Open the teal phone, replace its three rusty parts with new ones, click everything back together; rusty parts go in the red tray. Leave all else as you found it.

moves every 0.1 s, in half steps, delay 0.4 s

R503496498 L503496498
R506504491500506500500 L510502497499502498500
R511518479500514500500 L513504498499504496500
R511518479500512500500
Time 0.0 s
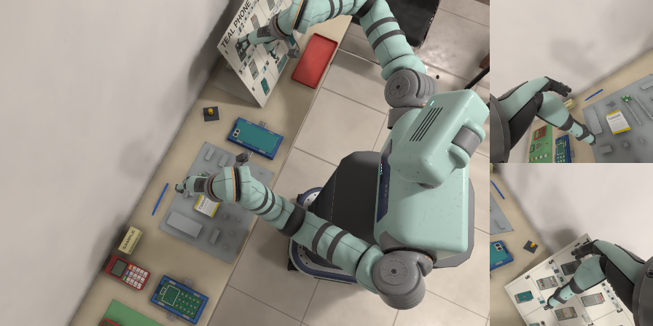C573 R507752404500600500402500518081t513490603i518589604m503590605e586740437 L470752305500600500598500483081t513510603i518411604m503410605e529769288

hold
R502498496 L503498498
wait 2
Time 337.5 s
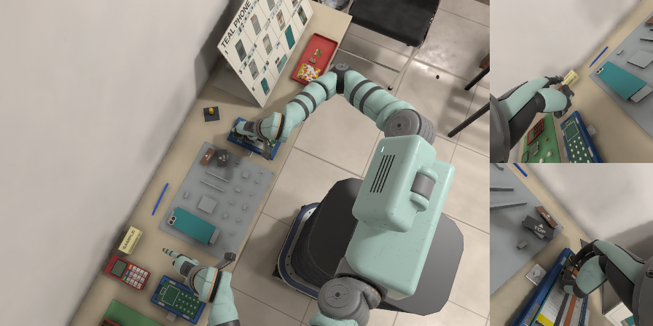C573 R497808362496600502410496544007t515526591i515553591m505537563e574783400 L460782260500600500590500457000t526432576i522383586m505474562e505730179

R503494501500464500500 L506498504500502500500
R503494501501464502500 L519502527500508500500
R502494499500462500500 L535508552497516499500
R501494502500462500500 L549512572497522497500
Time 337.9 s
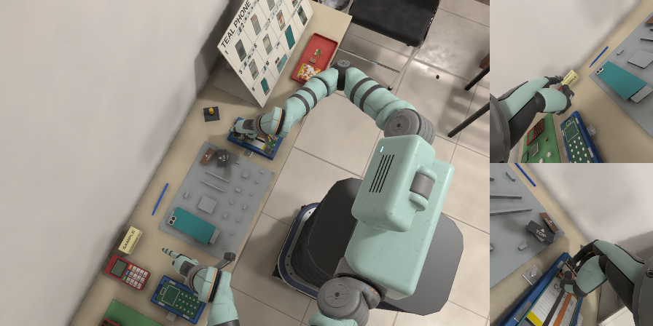C573 R496805362496600501405496531005t515527590i515553591m505537563e575780402 L459782260500600500590500457000t526432576i522383586m505468555e506730179

R501494502500462500500 L557514586497528497500
R503496501500462500500 L561516589497530497500
R503494501500464500500 L561516589499528498500
R502494499500464500500 L561516589499528498500
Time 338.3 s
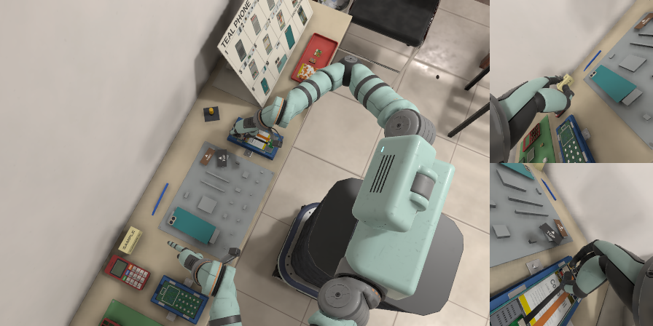C573 R497804361496600501400496507006t515527591i515553591m505537563e579779405 L462782264500600500588500453000t526432576i522383586m505466553e502733182

R500494500500462500500 L561514589498528496500
R501494502500462500500 L561516589497530497500
R501494502500464500500 L561516589497530497500
R502494499500464500500 L561514589498528496500
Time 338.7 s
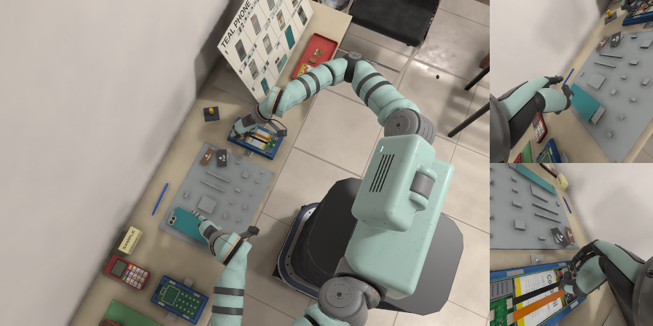C573 R496804362496600499403496475006t515527591i515553591m505537563e581777407 L476787285502600497575496434000t526432576i522383586m505466553e490742195

R501494497500462500500 L560514587499528498500
R501494497500462500500 L558516588499528498500
R500494500500464500500 L555518585498528496500
R500494500500464500500 L541520574499522498500
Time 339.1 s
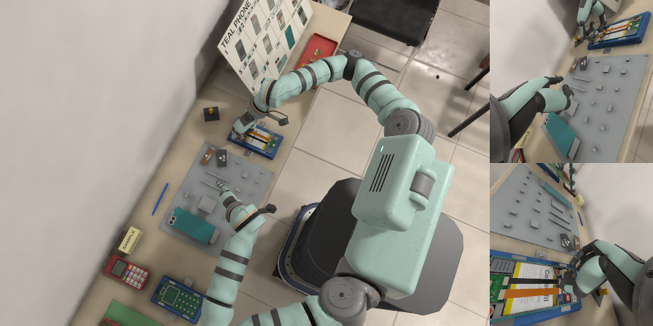C573 R496803362497600498413496451006t515527591i515553591m505537563e581775407 L488791302503600494561493421000t526432576i522383586m505466553e480749217

R501494497501464502500 L524522562501516497500
R501494497503468501500 L507524549
R501494497502476499500 L497526541503502501500
R501496497500488500500 L490526535
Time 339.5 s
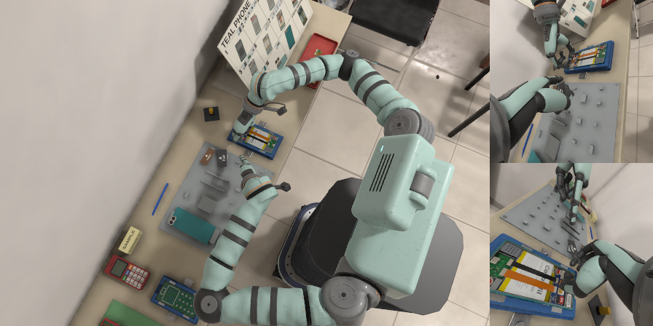C573 R496803362498600497432496426006t515527591i515553591m505537563e578774406 L502795324503599490540490409000t526432576i522383586m505466553e479754239

L488524532
R502496499 L493514519
hold
hold
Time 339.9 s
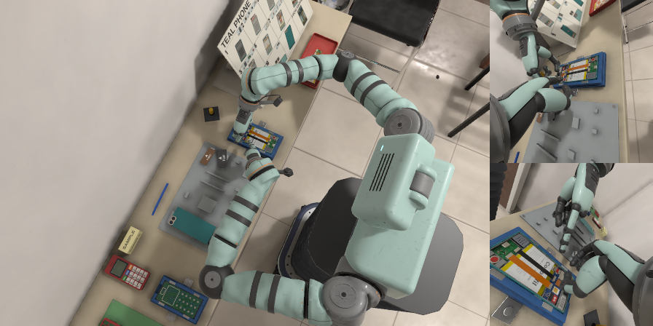C573 R496802362498600497452497412006t515527591i515553591m505537563e574774405 L505801336503599490532489406000t526432576i522383586m505466553e481759251

hold
hold
hold
R501498497
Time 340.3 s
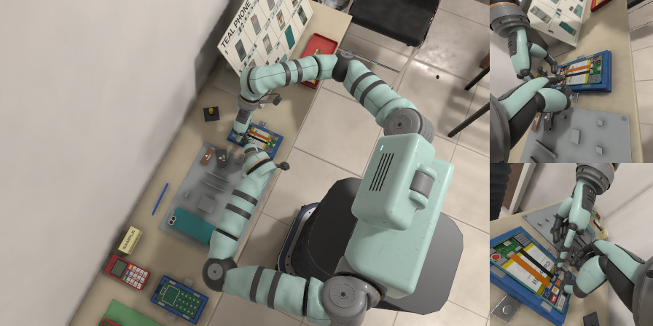C573 R496802362498600497453496412006t515527591i515553591m505537563e574774405 L504805341503599490533489406000t526432576i522383586m505466553e482762254

L498496496
hold
hold
hold
L496502502499500498500
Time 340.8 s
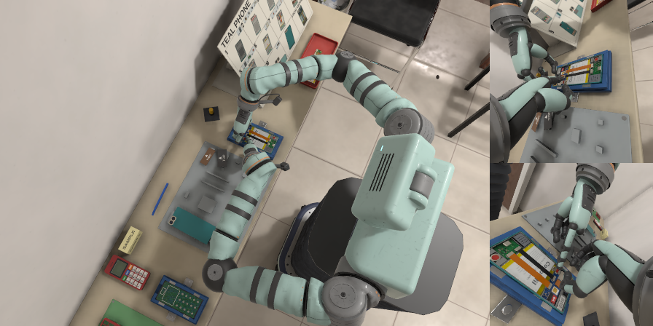C573 R496802362498600497453496412006t515527591i515553591m505537563e574774405 L503805341503599490533490406000t526432576i522383586m505466553e482762254

R501496497 L493506503
L494504501
L499502498
L501500497
hold
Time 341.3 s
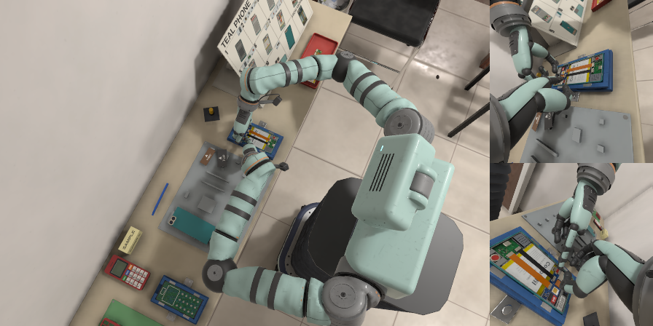C573 R496802362498600497453496412006t515527591i515553591m505537563e574774405 L503805341504599490533489406000t526432576i522383586m505466553e482762253

hold
L501498497
L503500497
hold
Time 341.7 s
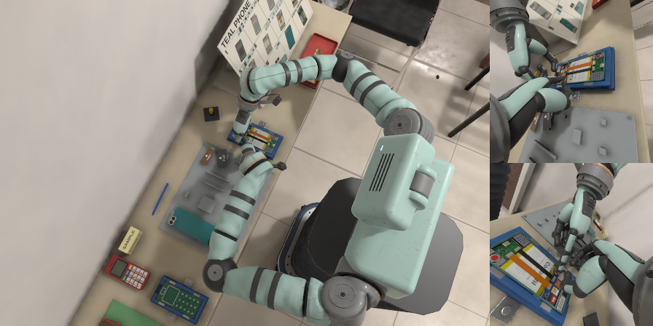C573 R496802362498600497453496412006t515527591i515553591m505537563e574774405 L502807341504599490533489406000t526432576i522383586m505466553e482763254

L504500498
L504500498
L503498497
hold
L503498497
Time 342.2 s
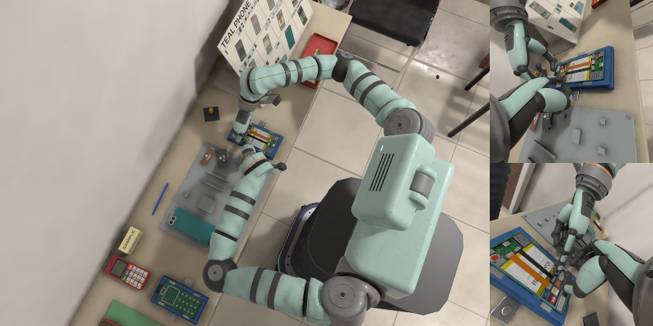C573 R496802362498600497453496412006t515527591i515553591m505537563e574774405 L502807341504599490533489406000t526432576i522383586m505466553e482764253

hold
hold
Li501494491
Li501493491
Li500497496
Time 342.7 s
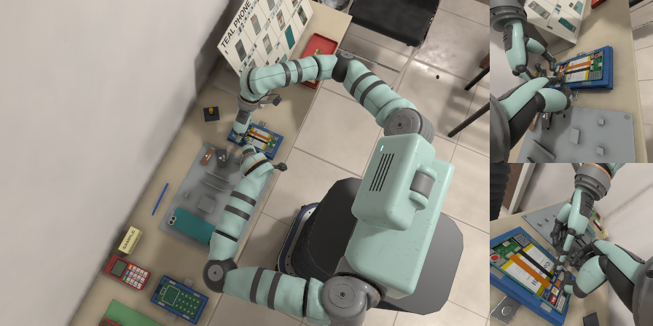C573 R496802362498600497453496412006t515527591i515553591m505537563e574774405 L502807341504599490533489406000t526432576i522383586m505466553e482764253

L504496498i500501501
hold
L504498498i500501500
hold
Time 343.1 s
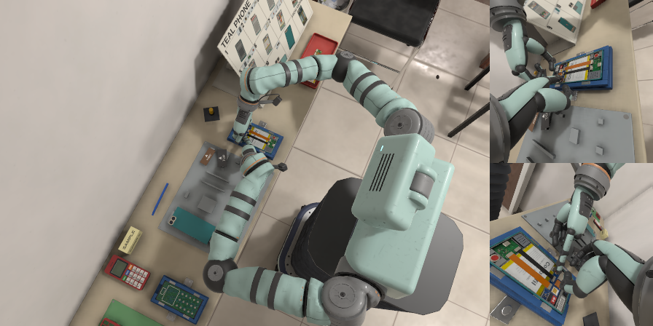C573 R496802362498600497453496412006t515527591i515553591m505537563e574774405 L502808341504599490533489406000t526432576i522379582m505466553e483764253

hold
Li501494492
Li501493491
L503496497i501493490
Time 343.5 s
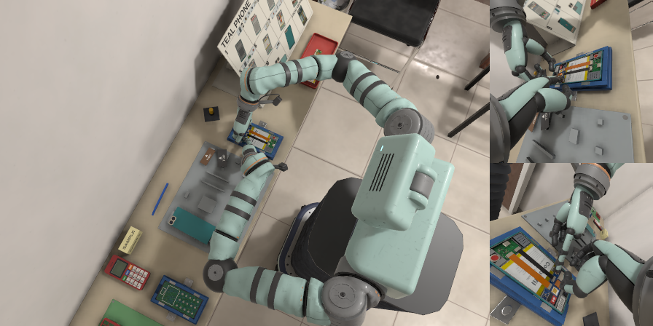C573 R496802362498600497453496412006t515527591i515553591m505537563e574774405 L503808341504599490533489406000t526432576i522382585m505466553e483764253

Li500498497
L503496497i500502502
L505498496
Li500501501
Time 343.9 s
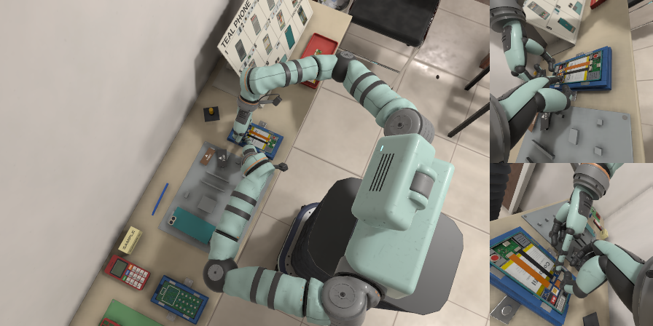C573 R496802362498600497453496412006t515527591i515553591m505537563e574774405 L503808341504599490533489406000t526432576i522380582m505466553e483764253

hold
L501496497
hold
hold
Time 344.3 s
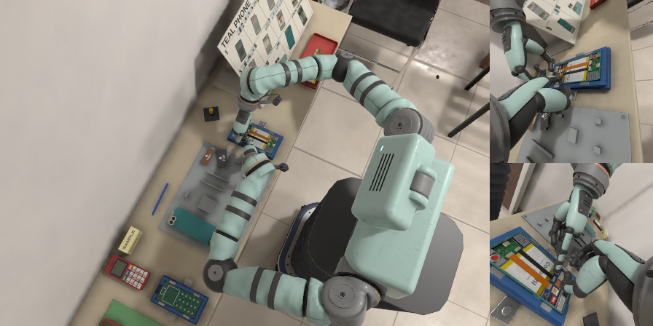C573 R496802362498600497453496412006t515527591i515553591m505537563e574774405 L503807341504599490533489406000t526432576i522381583m505466553e483764253

L501496497
L499494498
L496494500
L492498502
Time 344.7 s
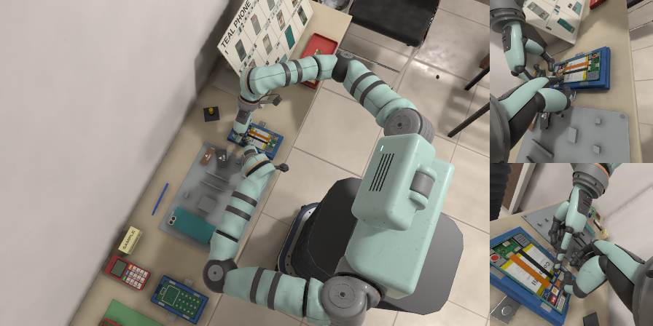C573 R496802362498600497453496412006t515527591i515553591m505537563e574774405 L503808340504599490533489406000t526432576i522383585m505466553e482764253

hold
L499500498
L503500497
hold
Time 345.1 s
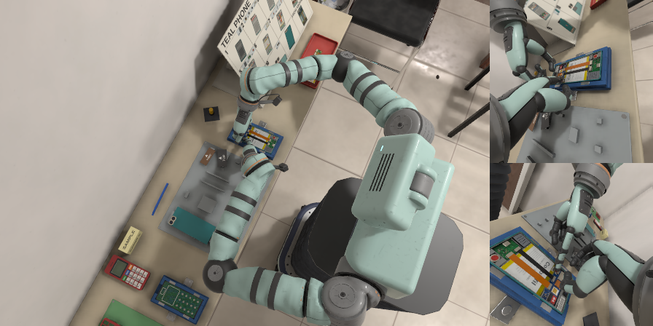C573 R496802362498600497453496412006t515527591i515553591m505537563e574774405 L503807340504599490533489406000t526432576i522383585m505466553e482764253

L503498497i500493491
L503498497
L504498498i500493490
Li501500500
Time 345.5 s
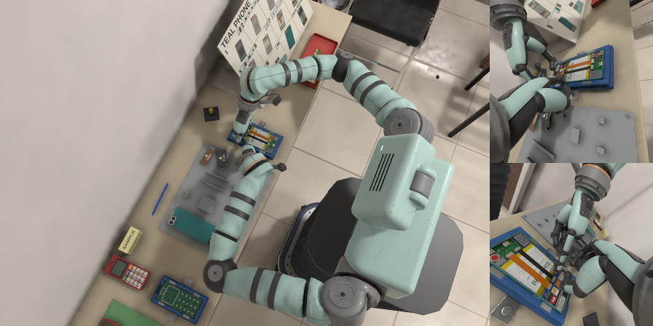C573 R496802362498600497453496412006t515527591i515553591m505537563e574774405 L502808341504599490533489406000t526432576i522383585m505466553e482764253

Li500503503
Li500504504
Rt500502500i500498500 L502494495
Rt500504500i500496501 L505482487
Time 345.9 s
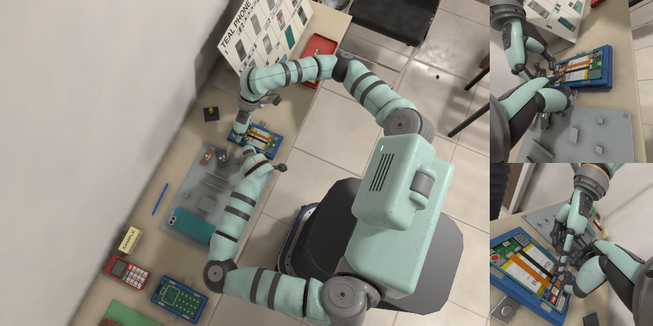C573 R496802362498600497453496412006t515527591i515553591m505537563e574774405 L502808341504599490533489406000t526432576i522377579m505466553e483764253

Rt500504500i500496501 L508466474i501495494
Rt500502499i500498499 L511456453i500497496
Rt501511494i502490493m500500498 L511452433i500499498
Rt500499499i500498499m500500499 L495454423501504502500
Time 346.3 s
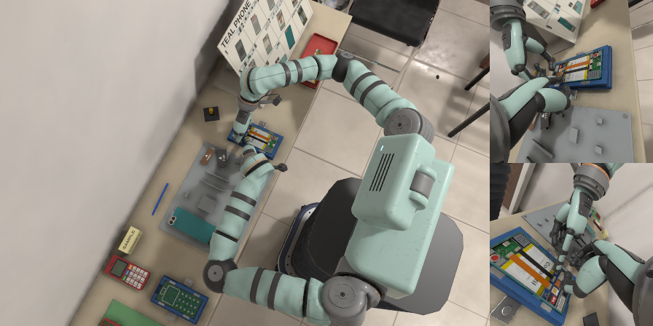C573 R496802362498600497453496412005t515527591i515553591m505537563e574774405 L503808340504599490533489406000t526432576i522382585m505466553e482764253

Rt501507496i502491496m500500498 L475458417503508501500
Rt499496503i499503503m500500501 L453468418502508499500
L440476422502510499500e510496398
Re495508494 L434478425503512501500
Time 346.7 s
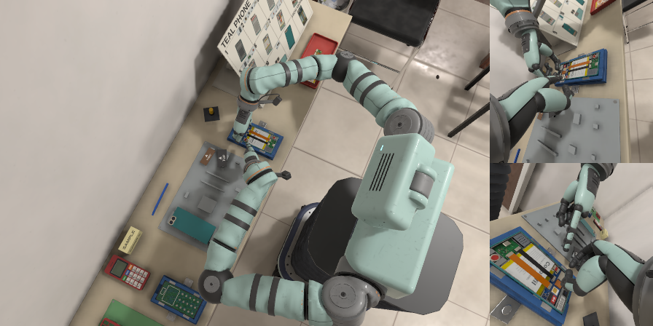C573 R496802362498600497453496412000t515532589i516548590m505537562e574774405 L504799331504599490533490406000t526432576i522381584m505466553e480758245

L434478425503510501500
R504498498500510500500 L435478426504510500500
R504496498500520500500 L434478429505510502500
R504496498500528500500 L434478429503510503500
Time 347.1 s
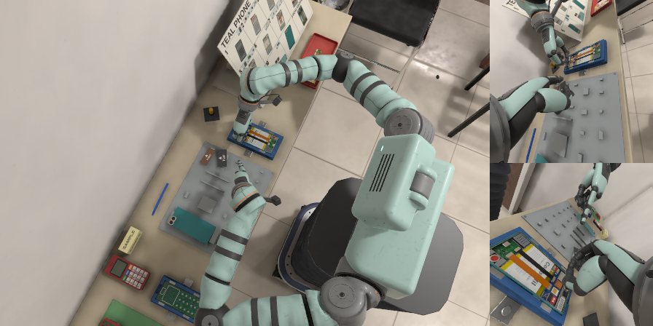C573 R496802362498600497453496412000t515532590i516546591m505537562e574774405 L495793314502600493526492404000t526432576i522383586m505466553e480754224

R504496498500534500500 L436478428503512501500
R505498497500536500500 L436480428503512501500
R504498500500536500500 L437480430503510503500
R504496500498536501500 L446482441503508503500
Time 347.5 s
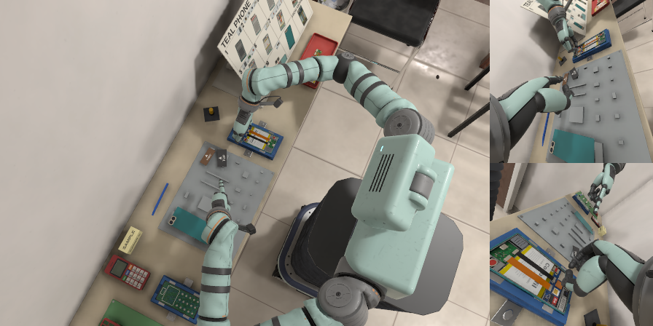C573 R496802361498600497446496416000t514531591i515548591m505537562e575775405 L479788298501600496519496402000t526432576i522383586m505466553e485751204

R504496500498536501500 L460486457501508502500
R504496500500534500500 L480490476
R504496500500534500500
R504498500501536502500 L502498499
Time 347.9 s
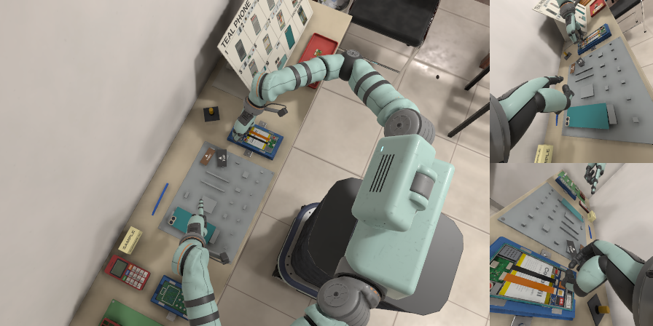C573 R496802361497600498426497433000t514531591i515548591m505537562e579774407 L465784283500600499511499401000t526432576i522383586m505466553e492748192

R504498500501536502500
R504496498500536500500
R504496498500536500500
R504496500500536500500
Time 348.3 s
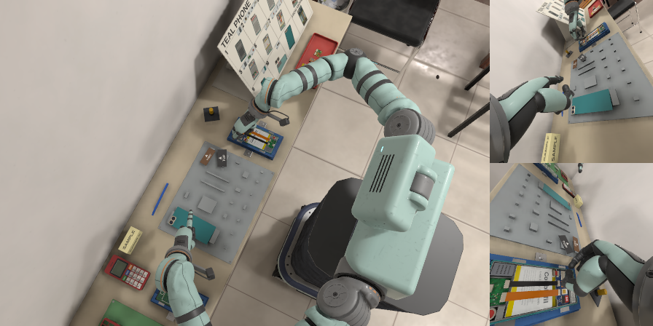C573 R497801361497600498411496455000t514531591i515548591m505537562e581774408 L459782277500600500507500400000t526432576i522383586m505466553e493747190

R504496500498536501500
R505498497498536501500
R504498498500536500500
R504496498500536500500
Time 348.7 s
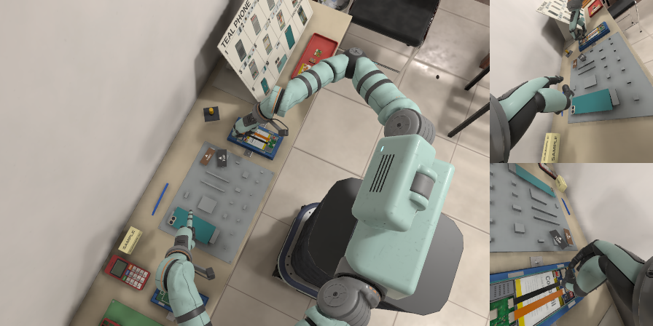C573 R497801361496600500402496478000t514531591i515548591m505537562e581774408 L459783276500600500507500400000t526432576i522383586m505466553e493747190

R504498498500536500500
R504498498500534500500
R504498500500534500500
R504504500500528500500
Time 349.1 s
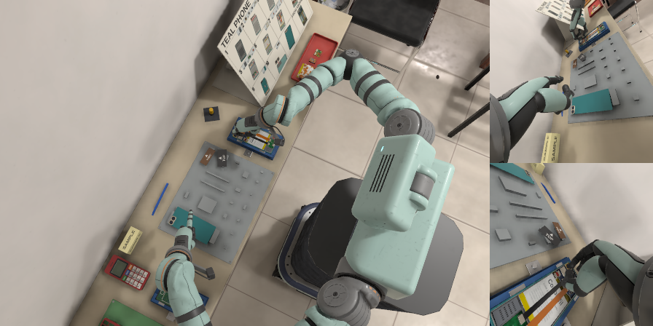C573 R498801361495600501401495510000t514531591i515548591m505537562e578774407 L459783277500600500507500400000t526432576i522383586m505466553e493747190

R504508500500518500500
R504504500500510500500
hold
hold
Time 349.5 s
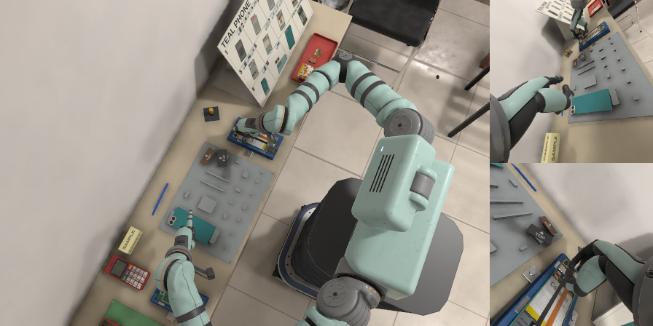C573 R498802361496600502407495536000t514531591i515548591m505537562e574774405 L459783277500600500507500400000t526432576i522383586m505466553e493747190

hold
hold
L503496501
R503498501 L503496503
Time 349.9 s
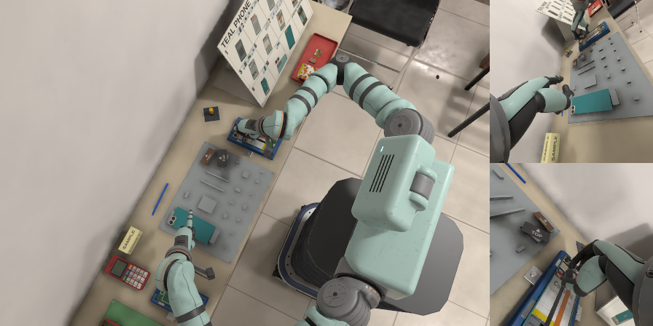C573 R498803361496600502410495544000t514531591i515548591m505537562e572775404 L459783276500600500507500400000t526432576i522383586m505466553e493747190

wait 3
R504514498497500495500
R503526497496498491500
R503520497
R502508499
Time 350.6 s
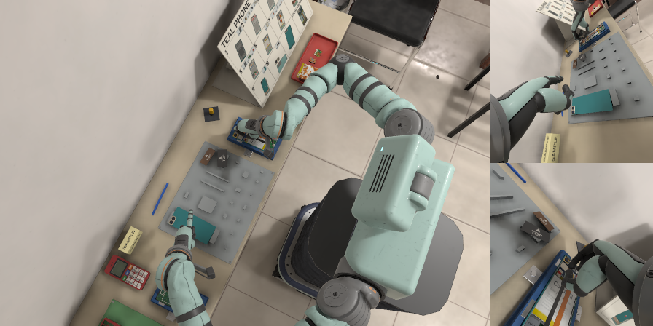C573 R498803361496600502410495544000t514531591i515548591m505537562e572775404 L459783277500600500507500400000t526432576i522383586m505466553e493747190

R503504501
hold
R503500503
R504500505t501500500 L503498501
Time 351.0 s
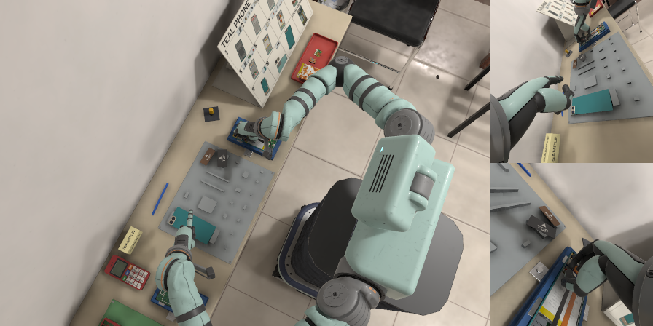C573 R499808361500600500410500543000t514531591i515548591m505537562e572777403 L459783277500600500507500400000t526432576i522383586m505466553e493747190

hold
Ri500501501
R503494501
R503490501
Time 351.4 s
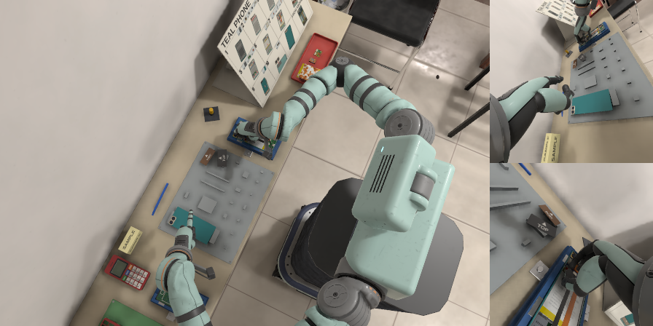C573 R499808361500600500410500543000t514531590i515547591m505537562e573777403 L459783277500600500507500400000t526432576i522383586m505466553e493747190

R502486499
R502484499
hold
R503494501
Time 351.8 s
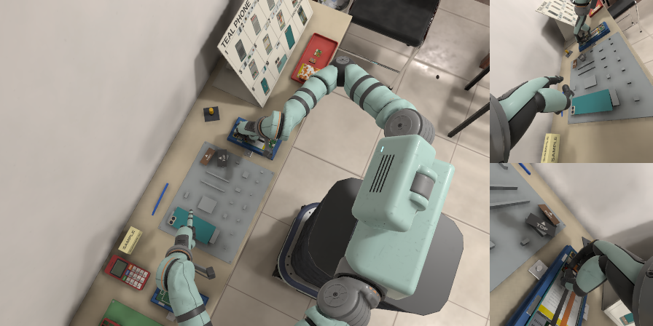C573 R499808361500600500410500543000t515531590i516548591m505537562e573777403 L459783277500600500507500400000t526432576i522383586m505466553e493747190

hold
hold
R504504498504502509500
R503510497507502519500
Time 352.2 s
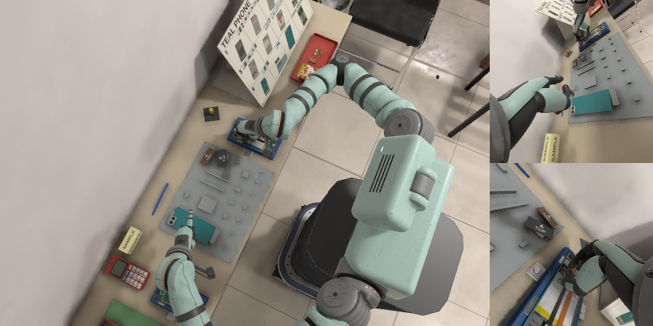C573 R499806361500600500410500543000t515531590i516548592m505537562e573776403 L459783277500600500507500400000t526432576i522383586m505466553e493747190

R503508497505502515500
R502504499503500505500
R502506499
R502508499
R503510501t500500501
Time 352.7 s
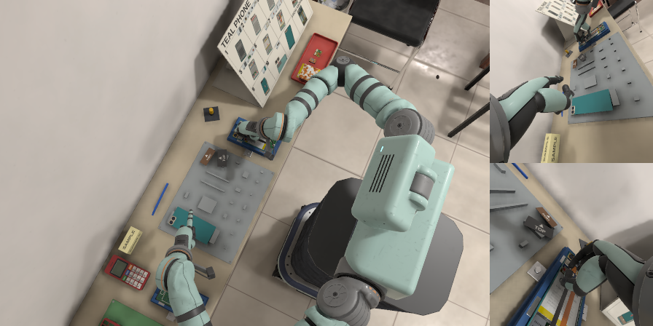C573 R499807361493600503410493544000t515531590i516548592m505537562e574778403 L459783277500600500507500400000t526432576i522383586m505466553e493747190

R503514501i500499500
Rt500499501i500499500
Rt501505498i501494497m500500499
R501506502t501510495i502489494m500500497
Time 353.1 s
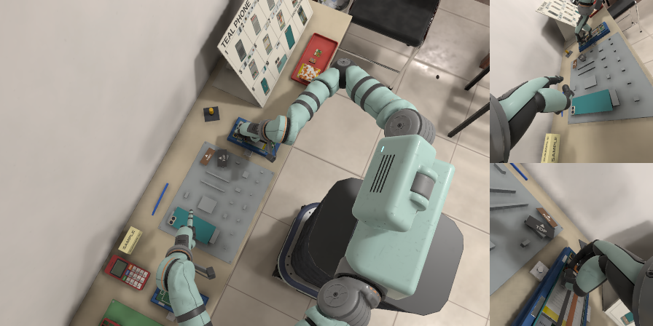C573 R499808361491599504411490544000t515531590i516549592m505537562e575779403 L459783277500600500507500400000t526432576i522383586m505466553e493747190

R501496502t502516492i503485491
R501478502i502488493m500500497
R502462499t500496503i499504503m500500502
R504468498m500500502
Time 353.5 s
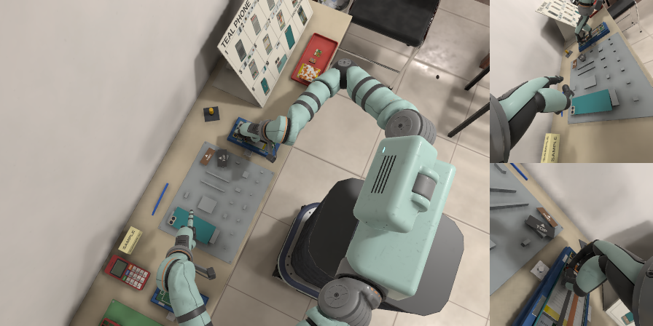C573 R499809361490599504411489544000t515532588i516548590m505537562e575780403 L459783277500600500507500400000t526432576i522383586m505466553e493747190

hold
Rm500500502
hold
R499496498500498500500t500497500i500502500
